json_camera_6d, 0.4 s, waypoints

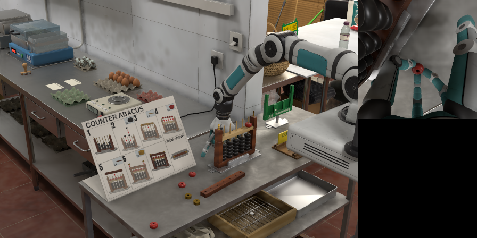R 185 129 2076, 0 91 41, -40 -37 84, 23, tips 0 -19 145, 107 -35 134, 12 16 145, -11 15 145, -103 -33 138. Base. Camera 987, 0 -91 -41
{"arm": {"position": [0.185, 0.129, 2.076], "rotation": [-0.919, 0.163, -0.360, -0.395, -0.375, 0.839], "gripper": 0.023, "thumb": [0.000, -0.019, 0.145], "index": [0.107, -0.035, 0.134], "middle": [0.012, 0.016, 0.145], "ring": [-0.011, 0.015, 0.145], "little": [-0.103, -0.033, 0.138]}, "base": [0.000, 0.000, 0.000]}

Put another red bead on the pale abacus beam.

{"arm": {"position": [0.185, 0.124, 2.074], "rotation": [-0.918, 0.163, -0.360, -0.395, -0.375, 0.838], "gripper": 0.008, "thumb": [0.000, -0.012, 0.141], "index": [0.097, -0.032, 0.141], "middle": [0.007, 0.010, 0.142], "ring": [-0.007, 0.010, 0.142], "little": [-0.101, -0.032, 0.139]}, "base": [0.000, 0.000, 0.000]}
